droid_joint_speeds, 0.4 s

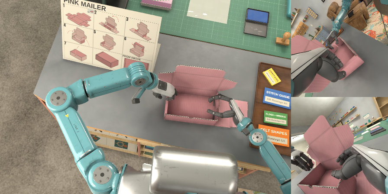R joints 28 47 -41 109 107 -15 15, 488 -78 69, -3 97 -23, 99 6 13, 31, tips 15 24 125, 21 70 125, 4 69 125. L joints 92 50 -83 111 96 -57 -26, 471 120 92, 9 1 -100, -13 99 0, 15, tips 15 -32 123, 20 -62 125, 5 -63 125. Torso joints 263. Base. Camera -19 97 1283, 37 8 -93, 22 -97 1

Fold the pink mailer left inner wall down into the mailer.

[0.00, 0.00, 0.00, 0.00, 0.00, 0.00, 0.00, 0.67, 0.000, 0.000, 0.000, 0.000, 0.000, 0.000, 0.000, 0.000, 0.000, -0.03, 0.01, -0.01, 0.01, -0.03, 0.03, 0.00, 0.79, 0.000, 0.003, 0.001, 0.002, -0.003, 0.002, 0.000, -0.003, 0.003, 0.000, 0.000, 0.000, 0.000]
